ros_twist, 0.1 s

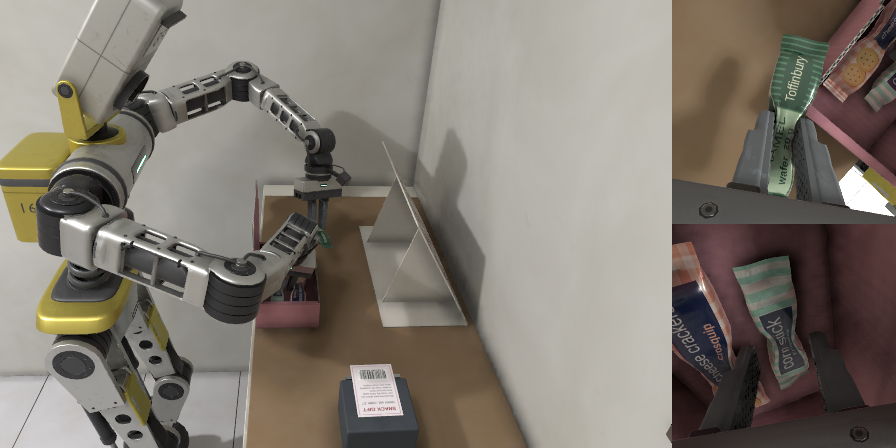R 387 -7 42, -20 34 -92, -98 -1 21, 37. L 479 131 115, 0 -26 -96, -88 -45 13, 16. Base. Camera 391 -981 808, 10 85 -52, 99 -9 6

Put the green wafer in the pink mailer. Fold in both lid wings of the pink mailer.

right_twist: {linear: {x: 0.042, y: 0.000, z: 0.163}, angular: {x: 0.00, y: 0.00, z: 0.00}}
right_gripper: {position: 0.037}
left_twist: {linear: {x: 0.000, y: 0.000, z: 0.000}, angular: {x: 0.00, y: 0.00, z: 0.00}}
left_gripper: {position: 0.016}
cmd_vel: {linear: {x: 0.000, y: 0.000}, angular: {z: 0.00}}
